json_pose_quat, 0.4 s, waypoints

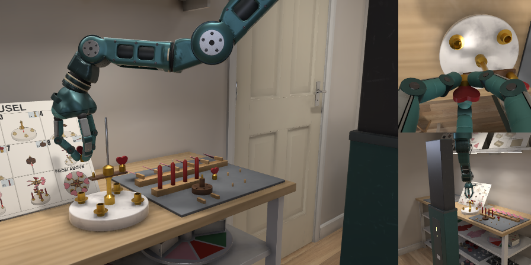R 432 403 958, -8 -10 -99, -50 -86 12, 11, tips 0 -13 152, 11 7 153, -12 7 153. Base. Camera -368 689 1162, 77 -61 -18, -62 -78 0
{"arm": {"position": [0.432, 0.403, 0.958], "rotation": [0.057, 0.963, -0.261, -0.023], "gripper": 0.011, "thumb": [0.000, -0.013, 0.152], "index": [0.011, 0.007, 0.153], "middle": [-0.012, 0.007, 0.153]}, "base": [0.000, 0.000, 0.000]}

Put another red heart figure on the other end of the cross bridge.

{"arm": {"position": [0.405, 0.404, 0.949], "rotation": [0.069, 0.976, -0.208, -0.003], "gripper": 0.000, "thumb": [0.000, -0.005, 0.148], "index": [-0.001, -0.001, 0.146], "middle": [0.000, 0.001, 0.147]}}
